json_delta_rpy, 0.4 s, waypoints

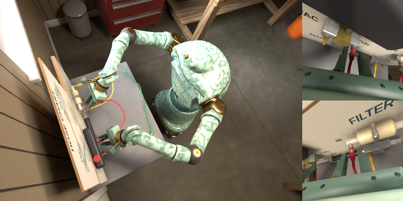R 753 -55 209, 67 19 -71, 1 -97 -26, 27. L 754 142 175, 68 -30 -67, 0 -91 41, 27. Base. Camera 706 325 1134, -27 -27 -93, -89 43 13

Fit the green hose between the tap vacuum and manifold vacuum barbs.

{"right": {"position": {"x": -35.2, "y": -6.4, "z": 18.5}, "rotation": {"roll": -0.9, "pitch": 0.5, "yaw": -4.2}}, "left": {"position": {"x": -37.5, "y": 8.2, "z": 17.8}, "rotation": {"roll": 1.1, "pitch": 0.8, "yaw": 3.9}}, "base": {"forward": 0.1, "left": 0.0, "turn_left": 0.0}}
